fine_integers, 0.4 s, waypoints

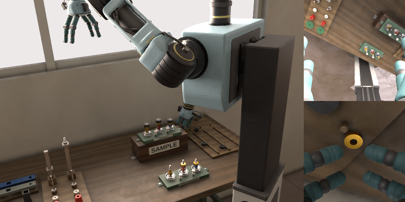R 423 -385 26, 23 3 -97, -9 100 1, 21, tips 19 -19 109, 19 18 109, -19 18 109, -19 -18 109. L 559 115 606, 0 0 -100, 0 -100 0, 112, tips 19 66 131, 19 -66 131, -19 -66 131, -19 66 131. Base. Camera -323 847 777, 57 -73 -37, -80 -59 -5
42311,-38536,2565,-1268,29010,237,2117,1857,-1890,10867,1857,1847,10904,-1857,1811,10888,-1857,-1827,10885,55950,11468,60616,-31400,5,34,11170,1857,6610,13105,1857,-6609,13104,-1857,-6609,13104,-1857,6613,13102,0,0,0

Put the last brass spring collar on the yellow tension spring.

42492,-38609,1169,-1193,28985,190,1142,1857,-1390,10867,1857,1347,10904,-1857,1311,10888,-1857,-1327,10885,55898,11507,60624,-31418,13,23,11170,1857,6610,13104,1857,-6609,13104,-1857,-6609,13104,-1857,6613,13102,17,11,1
